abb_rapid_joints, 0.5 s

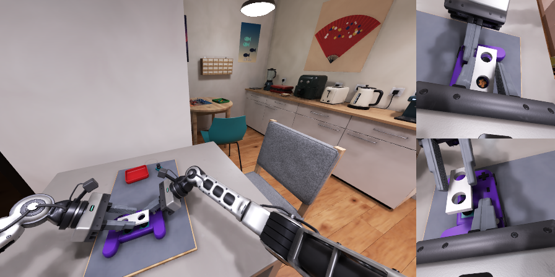R joints 47 0 -51 59 -90 65 -73, 462 156 51, -17 85 -49, 98 21 2, 0. L joints 19 58 -28 105 -74 60 -62, 420 184 86, 17 -80 -57, -98 -21 0, 37. Torso joints 346. Base. Camera 127 -14 498, 88 -12 -47, -14 -99 0
T_ROB_R: MoveAbsJ [47.1,-0.4,-50.9,58.5,-89.6,65.2,-72.8], vmax, fine, tool0;
T_ROB_R: g_MoveTo 0.0;
T_ROB_L: MoveAbsJ [19.5,57.9,-28.1,105.1,-73.9,60.4,-62.1], vmax, fine, tool0;
T_ROB_L: g_MoveTo 36.6;
Set_torso [346.5];
Set_base [0.0,0.0,0.0];

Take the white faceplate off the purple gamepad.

T_ROB_R: MoveAbsJ [46.9,-1.0,-52.4,55.8,-91.5,65.3,-72.8], vmax, fine, tool0;
T_ROB_L: MoveAbsJ [30.9,51.7,-29.7,89.2,-74.8,66.2,-62.8], vmax, fine, tool0;
T_ROB_L: g_MoveTo 26.6;
Set_torso [345.1];
Set_base [-0.1,0.0,0.0];
